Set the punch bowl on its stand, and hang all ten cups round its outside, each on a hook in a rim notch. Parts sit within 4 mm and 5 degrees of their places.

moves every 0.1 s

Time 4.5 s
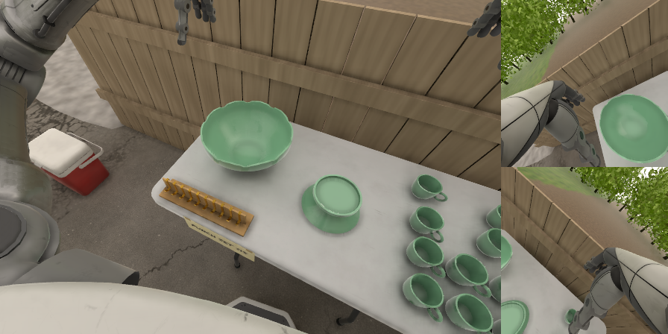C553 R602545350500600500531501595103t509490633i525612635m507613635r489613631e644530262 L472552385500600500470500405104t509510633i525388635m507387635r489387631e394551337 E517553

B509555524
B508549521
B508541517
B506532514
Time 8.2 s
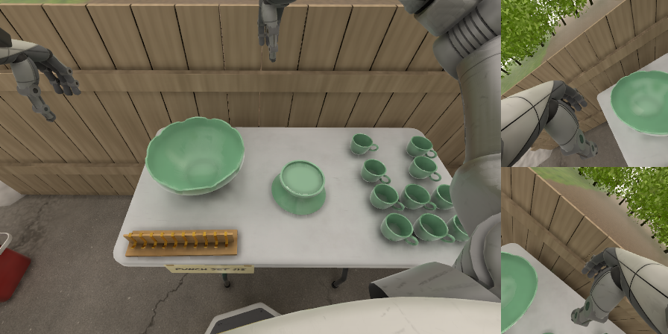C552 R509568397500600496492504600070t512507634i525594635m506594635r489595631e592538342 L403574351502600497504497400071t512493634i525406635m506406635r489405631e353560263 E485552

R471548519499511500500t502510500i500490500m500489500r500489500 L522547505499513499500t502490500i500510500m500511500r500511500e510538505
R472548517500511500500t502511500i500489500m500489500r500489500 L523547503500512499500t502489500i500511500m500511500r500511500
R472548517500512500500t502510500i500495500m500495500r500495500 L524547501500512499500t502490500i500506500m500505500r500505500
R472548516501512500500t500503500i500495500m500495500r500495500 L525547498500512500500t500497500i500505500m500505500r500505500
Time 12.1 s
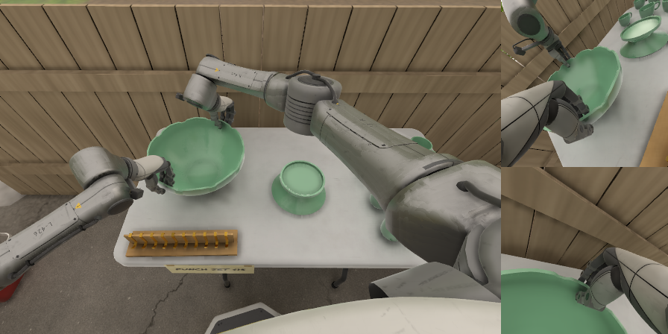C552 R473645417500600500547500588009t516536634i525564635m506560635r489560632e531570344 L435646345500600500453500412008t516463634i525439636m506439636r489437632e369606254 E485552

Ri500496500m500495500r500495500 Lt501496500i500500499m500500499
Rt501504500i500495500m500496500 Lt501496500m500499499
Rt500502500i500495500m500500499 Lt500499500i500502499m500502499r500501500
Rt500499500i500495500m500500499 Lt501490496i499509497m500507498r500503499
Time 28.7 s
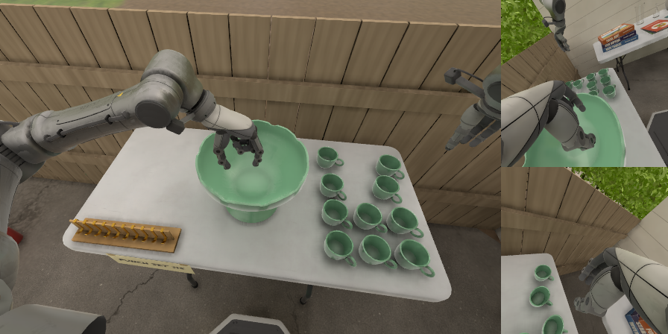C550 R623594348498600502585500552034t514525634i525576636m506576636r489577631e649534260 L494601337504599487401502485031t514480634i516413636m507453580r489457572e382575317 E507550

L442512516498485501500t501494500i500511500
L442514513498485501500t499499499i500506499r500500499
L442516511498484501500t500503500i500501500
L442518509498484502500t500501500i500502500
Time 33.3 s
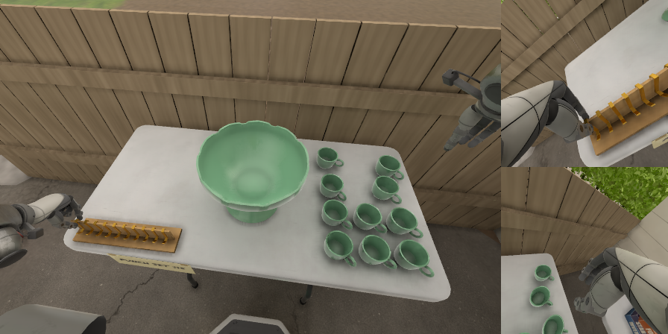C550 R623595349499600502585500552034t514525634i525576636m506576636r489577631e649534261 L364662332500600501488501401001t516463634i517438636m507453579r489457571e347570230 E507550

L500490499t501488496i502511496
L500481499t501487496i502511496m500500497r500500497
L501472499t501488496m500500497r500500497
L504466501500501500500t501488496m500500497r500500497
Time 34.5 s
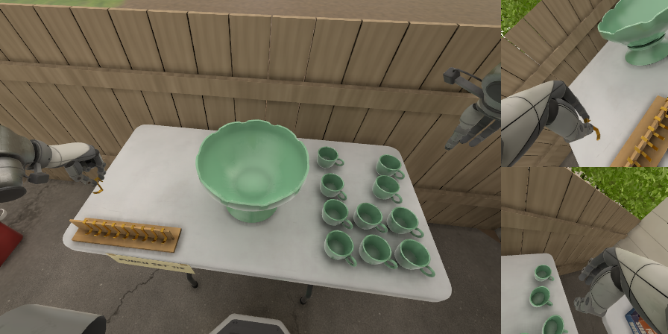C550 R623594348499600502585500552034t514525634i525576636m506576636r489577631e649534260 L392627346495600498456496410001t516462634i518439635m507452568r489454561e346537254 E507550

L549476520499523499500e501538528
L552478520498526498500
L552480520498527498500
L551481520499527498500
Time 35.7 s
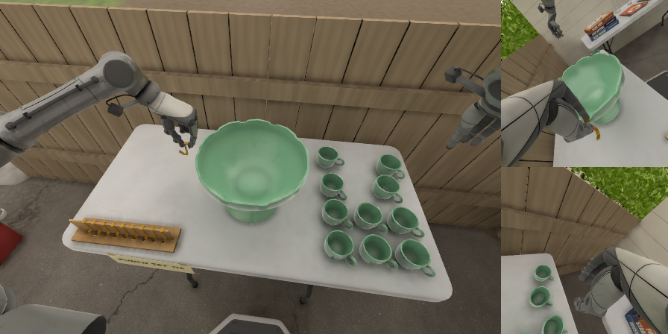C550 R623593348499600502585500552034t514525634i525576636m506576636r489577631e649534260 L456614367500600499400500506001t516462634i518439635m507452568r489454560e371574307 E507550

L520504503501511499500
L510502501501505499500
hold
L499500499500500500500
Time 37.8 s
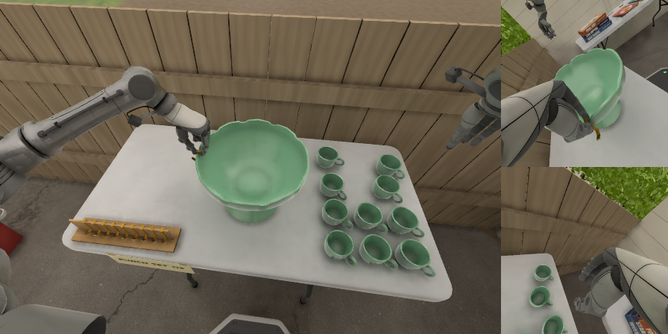C550 R623593348499600502585500552034t514525634i525576636m506576636r489577631e649534260 L461623368500600500401500511001t516462634i518439635m507452568r489454560e377580310 E507550

L499503499
hold
L500500499
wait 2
L499500499t502491497i501508497r500499500
L499501499t500497499i500503499r500499500
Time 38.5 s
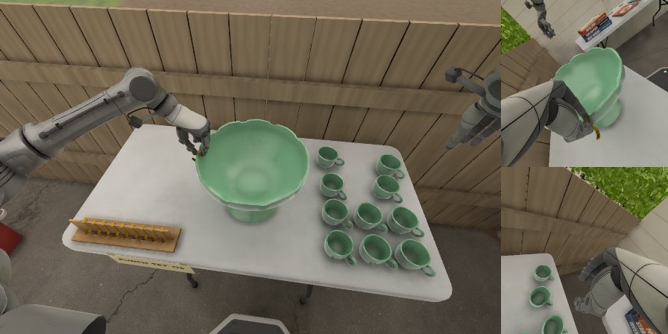C550 R623593348499600502585500552034t514525634i525576636m506576636r489577631e649534260 L461624368500600501401500511001t517462634i517438635m507452568r489454560e377581310 E507550

Lt500501500i500499500r500501500
L499500499r500501500
L499496499t500501500
L499490499t500501500i500500499
L498481499500499500500t500503500i500498500
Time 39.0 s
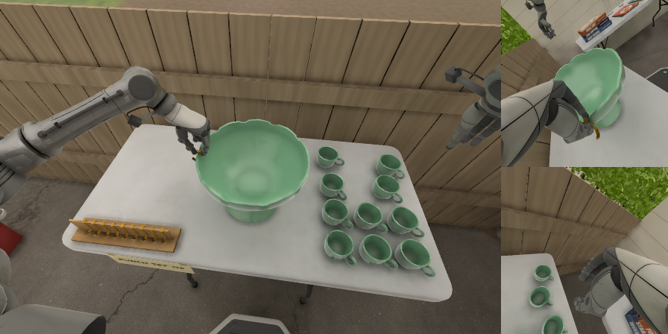C550 R623593348499600502585500552034t514525634i525576636m506576636r489577631e649534260 L461622368500600500401500511004t516463634i517436635m507452568r489454560e377580310 E507550

L496475498500498500500t499506500i499493500m500501503r500501503
L488476496500494500500t499508500i499490500m500500505r500501506
L479482494499490499500i499493500m500503506r500501507
L466492491499484499500m500501507r500501506
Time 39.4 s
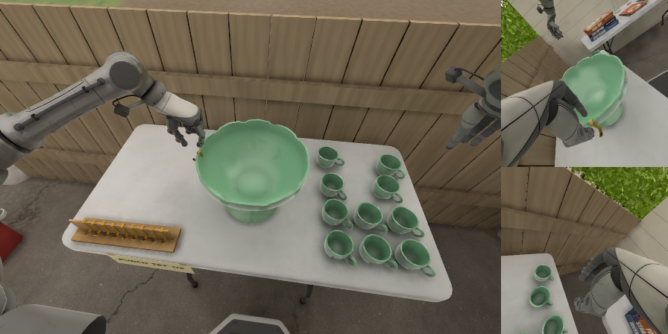C550 R623593348498600502585500552034t514525634i525576636m506576636r489577631e649534260 L458614367500600500400500504014t515470634i517428635m507452572r489456565e372575307 E507550

L456503488499479499500m500500506r500501505
L450514486498476500500t500501500
L449522485498475500500m500500502r500500502e469486452
L450527484499476500500m500500502
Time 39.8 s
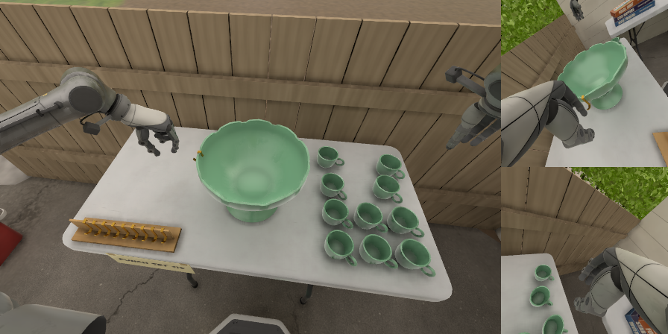C550 R623593348499600502585500552034t514525634i525576636m506576636r489577631e649534260 L436618362501600498405501468016t515472634i516426635m507453578r489457571e357570288 E507550

L450529484499476500500
L452529483499476501500
L452529481499476501500
L452529479500477501500
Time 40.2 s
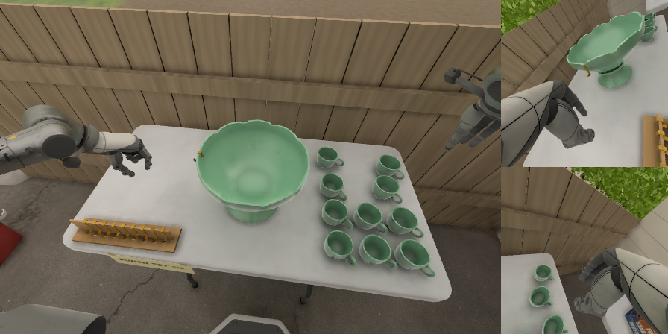C550 R623594348498600502585500552034t514525634i525576636m506576636r489577631e649534260 L415631355502600497423499436016t515472634i516426635m507453580r489456571e348563268 E507550

L452529477500477501500
L452528475500476501500e493498459
L452527473501475502500e496511455
L452527471501475502500e499523449
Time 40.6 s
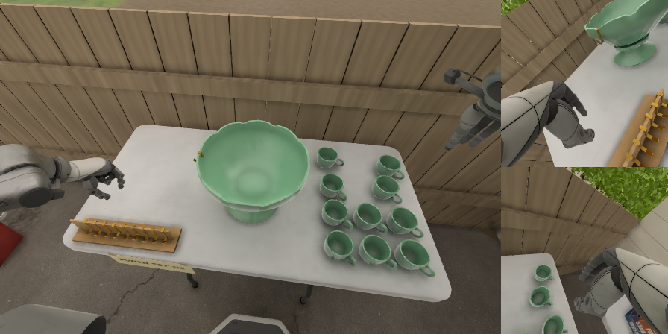C550 R623594348499600502585500552034t514525634i525576636m506576636r489577631e649534260 L397642346503600497446499416016t515472634i516426635m507453580r489456571e345561250 E507550

L453526470502476502500
L458522471502478502500
L464518475502481502500
L474513482501486501500
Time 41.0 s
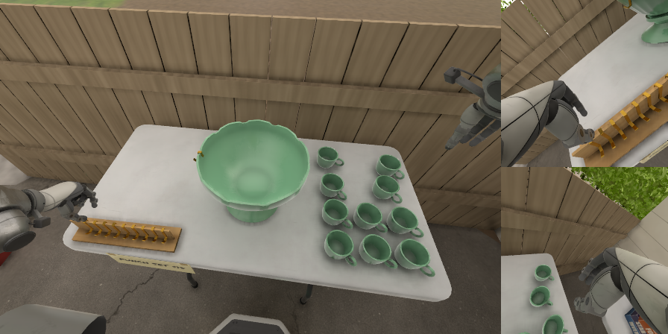C550 R623594349499600502585500552034t514525634i525576636m506576636r489577631e649534261 L376653334501600501480501402016t515472634i516426635m507453580r489456571e348572229 E507550

L484508489500491501500
L493504495
hold
hold
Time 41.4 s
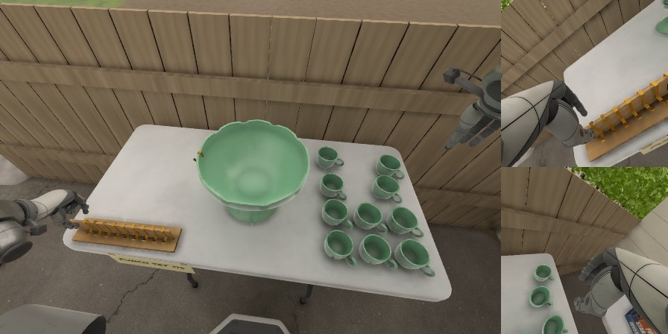C550 R623594349499600502585500552034t514525634i525576636m506576636r489577631e649534261 L372655331501600501488501401016t515472634i516426635m507453580r489456571e349576224 E507550

hold
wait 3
L501499499
hold
L501499499
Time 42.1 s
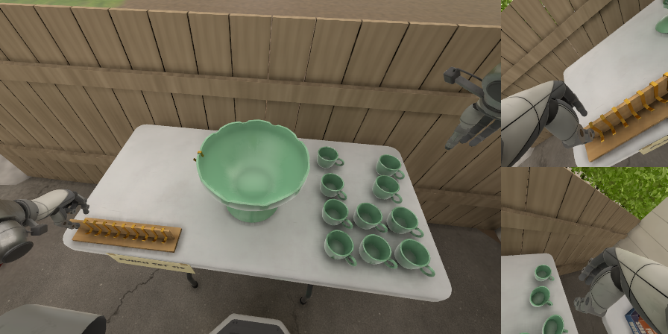C550 R623594349499600502585500552034t514525634i525576636m506576636r489577631e649534261 L372655331500600501488501401016t515472634i516426635m507453580r489456571e349576224 E507550

hold
hold
L500502500501500500500t501497500i500503500
L499505500t501495500i500505500
L499509499i500505500
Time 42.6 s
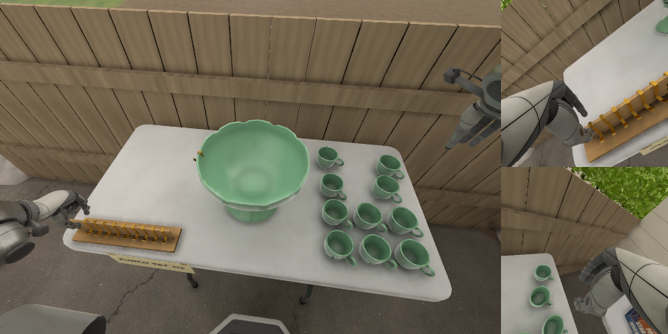C550 R623594349499600502585500552034t514525634i525576636m506576636r489577631e649534261 L372657331501600501488501401013t515470634i516429636m507453580r489456571e350578224 E507550

L499511499501500501500t500496500i500505500
L500510499t500497500i500505500
L500507499t501497500i501505500
Lt501496500i501506500
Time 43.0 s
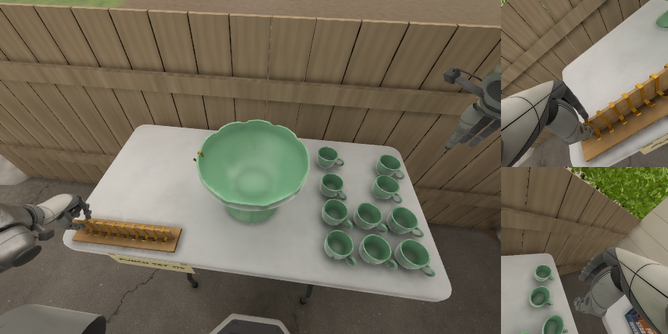C550 R623594349499600502585500552034t514525634i525576636m506576636r489577631e649534261 L372661331500600502488502401005t516465634i517435636m507453580r489456571e351582224 E507550

Li501505500
Lt500496500i500505500
Lt500498499i500503498
Lt500493498i501508497m500500498r500500498
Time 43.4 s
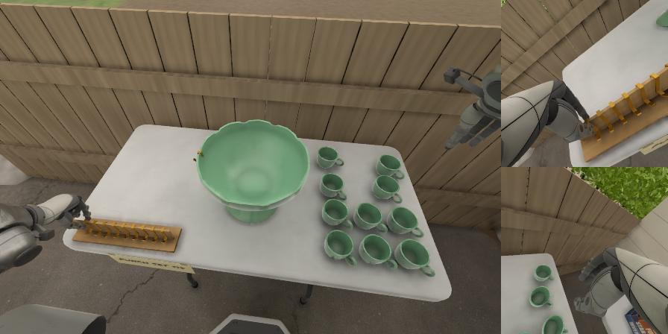C550 R623594349499600502585500552034t514525634i525576636m506576636r489577631e649534261 L372661331500600502488502401002t516464635i517438636m507453580r489456571e351582224 E507550

Lt501489496i502512495m500500496r500500497
Lt501489496r500500497
L500495499t501489496m500500497r500500497
L501490499t501489497m500500497r500500497
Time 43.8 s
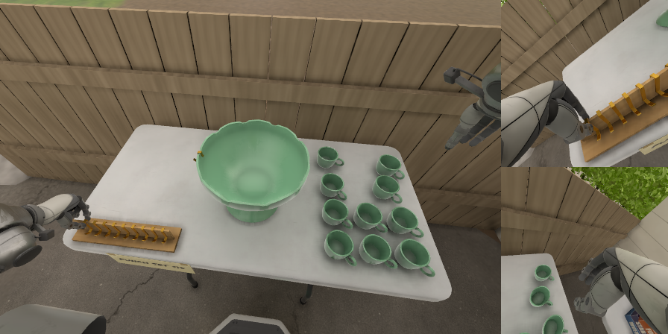C550 R623594349499600502585500552034t514525634i525576636m506576636r489577631e649534261 L372661331500600502488502401000t516462634i517439635m507453576r489456568e351582224 E507550

L501482499t501489497m500500497r500500497
L500475499500501500500t501489497m500500497r500499497
L502469501t501489497m500500497r500499497
L506466504499503500500t501489497m500500497r500499497
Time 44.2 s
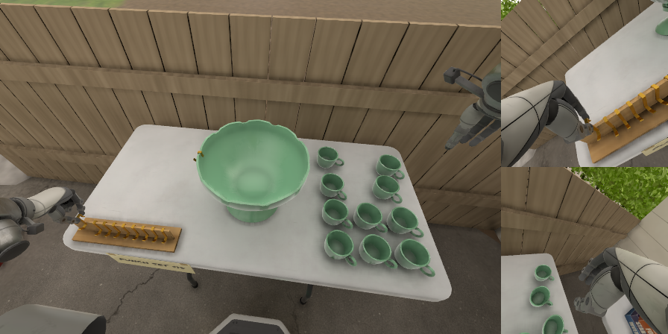C550 R623594349499600502585500552034t514525634i525576636m506576636r489577631e649534261 L372651331500600502487502401000t516462634i517439635m507453572r489455564e348573224 E507550

L513467511499508501500t501489497m500500497r500499497
L522470519499512501500t501489496m500500497
L532473527499517501500t501489496m500499498r500499499
L539476531498521501500t500489496m500499498r500499499
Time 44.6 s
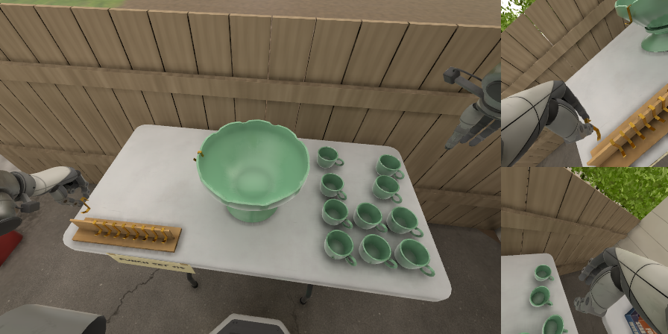C550 R623594349499600502585500552034t514525634i525576636m506576636r489577631e649534261 L381638339498600501470500405000t516462634i517439635m507452569r489454561e345558237 E507550

L541478532498523501500t500489497
Re500501501 L541479531499524501500t500489497e504483553
L541480529500525501500t500489497e506506545
L542481528500526500500t500489497
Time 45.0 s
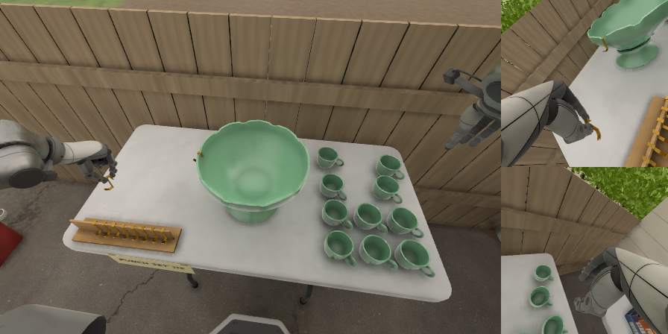C550 R623594348499600502585500552034t514525634i525576636m506576636r489577631e649535260 L396631351496600499443497418001t516462634i517439635m507452568r489454560e346551259 E507550

L542482526500526499500t500489497
L542481526500526499500t500489496
L542482525499526499500t500489496
L541482523499526500500t500489496
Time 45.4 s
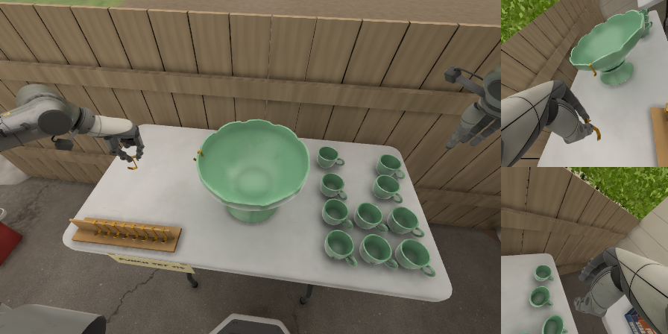C550 R623593348499600502585500552034t514525634i525576636m506576636r489577631e649534260 L417622364496600500413497450001t516462634i517439635m507452568r489454560e352562278 E507550

L540483522500526500500t500489497
L539483521500526499500t500489497
L538485520499526499500t500489497
L537486520499525499500t500489496
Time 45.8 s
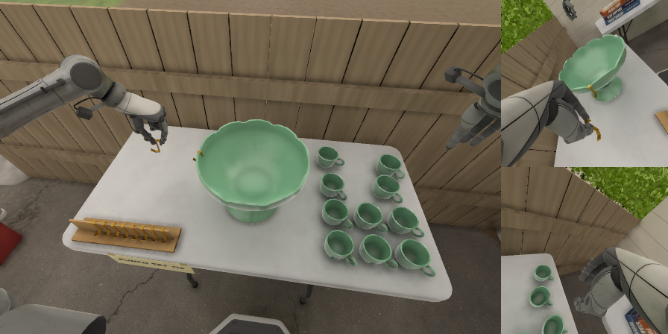C550 R623593348499600502585500552034t514525634i525576636m506576636r489577631e649534260 L434615373497600501401497488001t516462634i517439635m507452568r489454560e364570299 E507550

L536488519499524499500t500489496
L535490518500524500500t500489496
L535493518500525500500t500489497
L536495517499525499500t500489497
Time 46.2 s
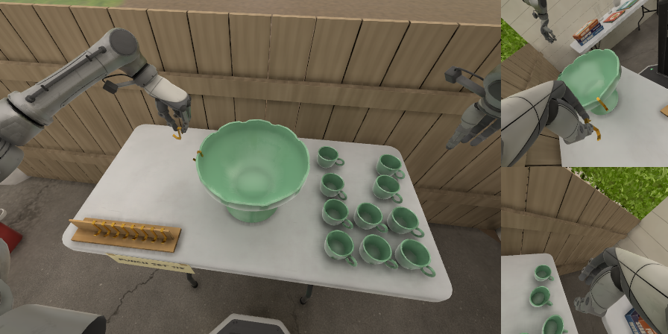C550 R623593348499600502585500552034t514525634i525576636m506576636r489577631e649534260 L449611382498600500403498525001t516462633i517439635m507452568r489454560e382571318 E507550

L536499516500524499500t500489497
L535503515500524500500t500489497
L533507513500523500500t500489497
L529508511500520499500t500489496
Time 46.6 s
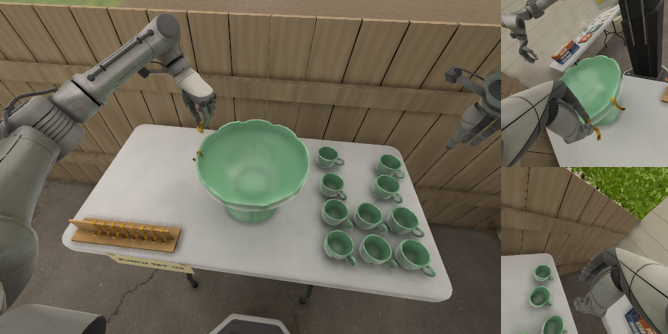C550 R623593348499600502585500552034t514525634i525576636m506576636r489577631e649534259 L465613388500600499418500558001t516463634i517439635m507452568r489454560e404571332 E507550

L520507508501514500500t500489496
L511504505501509500500t500489496
L504502501t500489497
L500500499t500489497
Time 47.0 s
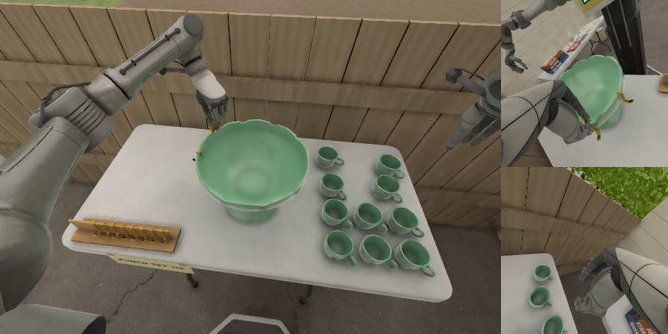C550 R623593348499600502585500552034t514525634i525576636m506576636r489577631e649534259 L471615391500600499428500570001t516462634i517439635m507452568r489454560e414570336 E507550

Lt500489497
Lt500489497
Lt500489496
Lt500489496
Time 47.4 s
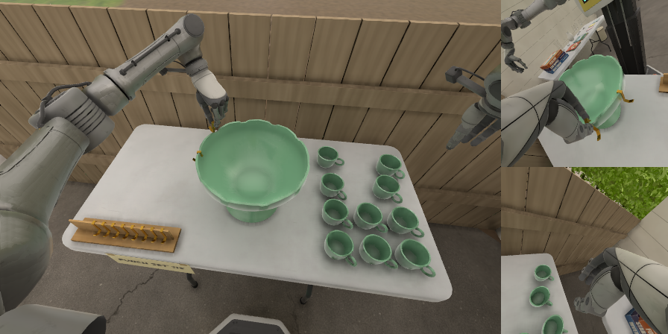C550 R623593348499600502585500552034t514525634i525576636m506576636r489577631e649534259 L471615391500600500428500570001t516462634i517439635m507452568r489454560e415570336 E507550

L498499498t500489496
Lt500489497
Lt500489497
Lt500489497
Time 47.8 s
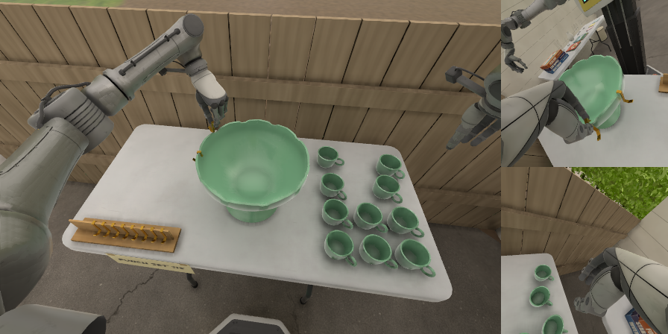C550 R623593348499600502585500552034t514525634i525576636m506576636r489577631e649534259 L471615391500600500428500569001t516463634i517439635m507452568r489454560e414570336 E507550

Lt500489497
Lt500489496
L499500498t500489496
L500502497500499500500t500489496
L501505497t500489497
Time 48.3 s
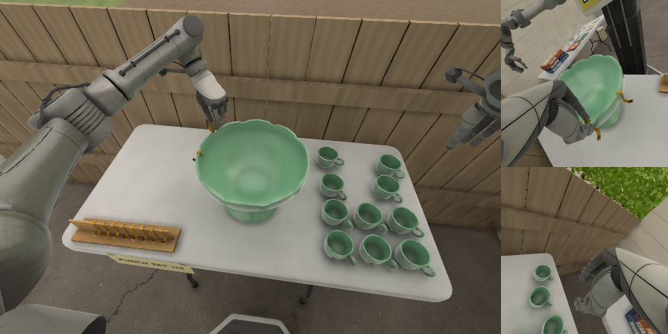C550 R623593348499600502585500552034t514525634i525576636m506576636r489577631e649534259 L471616391500600500428500569001t516462633i517439635m507452568r489454560e414570336 E507550

L502508496499498499500t499489497
L502509496t499489497e504503500
L501509497t500489496e504501500
L500509498t499489496
